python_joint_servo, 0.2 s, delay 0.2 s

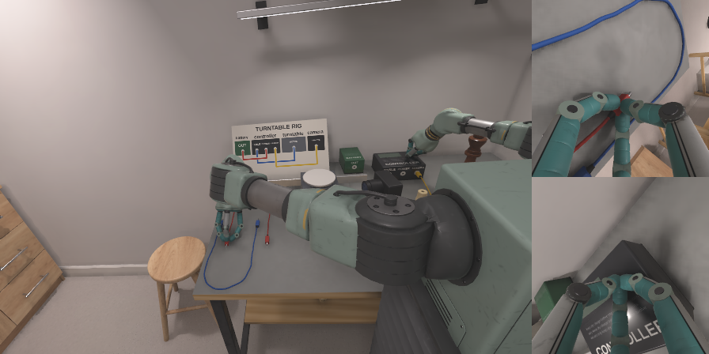R joints 80 16 -83 42 87 -57 -150, 798 -157 85, 59 15 -79, -77 -20 -61, 0, tips 0 -6 147, 5 2 146, -5 3 146. L joints 81 53 -108 48 140 -130 44, 396 574 18, -59 10 -80, -81 -9 59, 5, tips 0 8 143, 12 -3 144, -11 -3 145. Torso joints 330. Base. Camera -232 342 629, 85 11 -51, 6 -99 -10
right.servo_j([1.405, 0.278, -1.455, 0.730, 1.526, -1.002, -2.618])
right.gripper.move(0.000)
right.move_thumb(0.000, -0.006, 0.147)
right.move_index(0.005, 0.002, 0.146)
right.move_middle(-0.005, 0.003, 0.146)
left.servo_j([1.415, 0.922, -1.889, 0.838, 2.449, -2.263, 0.772])
left.gripper.move(0.005)
left.move_thumb(0.000, 0.008, 0.143)
left.move_index(0.012, -0.003, 0.144)
left.move_middle(-0.011, -0.003, 0.145)
torso.move(0.330)
base.move(0.000, 0.000, 0.000)

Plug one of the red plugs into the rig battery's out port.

right.servo_j([1.394, 0.263, -1.454, 0.700, 1.532, -0.995, -2.641])
right.gripper.move(0.033)
right.move_thumb(0.000, 0.019, 0.130)
right.move_index(-0.024, -0.014, 0.122)
right.move_middle(0.023, -0.013, 0.122)
left.servo_j([1.499, 0.952, -1.922, 0.900, 2.515, -2.346, 0.851])
left.gripper.move(0.009)
left.move_thumb(0.000, -0.004, 0.136)
left.move_index(-0.015, 0.007, 0.125)
left.move_middle(0.016, 0.007, 0.126)
